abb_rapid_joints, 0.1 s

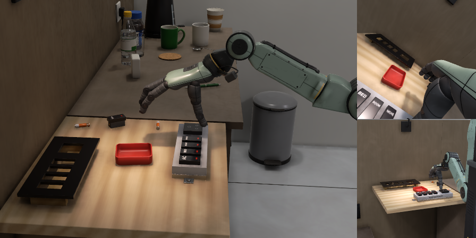R joints 5 -1 117 8 -67 -9, 597 8 91, 21 2 -98, 97 9 21, 115, tips 19 -27 139, 27 139 141, 5 139 142, -16 139 138. Torso joints 630. Base. Camera 393 1212 625, 14 -90 -40, -99 -16 2
MoveAbsJ [4.5,-1.4,116.9,8.2,-67.0,-9.4], vmax, fine, tool0;
g_MoveTo 115.2;
Set_thumb [19.2,-27.1,139.2];
Set_index [26.9,138.8,140.7];
Set_middle [5.0,138.8,141.6];
Set_ring [-16.0,139.0,137.9];
Set_torso [630.4];
Set_base [0.0,0.0,0.0];

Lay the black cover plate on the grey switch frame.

MoveAbsJ [-1.7,6.2,109.2,4.0,-68.4,-3.4], vmax, fine, tool0;
Set_thumb [19.2,-24.9,140.7];
Set_index [26.9,133.8,143.7];
Set_middle [5.0,134.8,144.6];
Set_ring [-16.0,134.0,140.8];
Set_base [0.2,0.0,0.0];
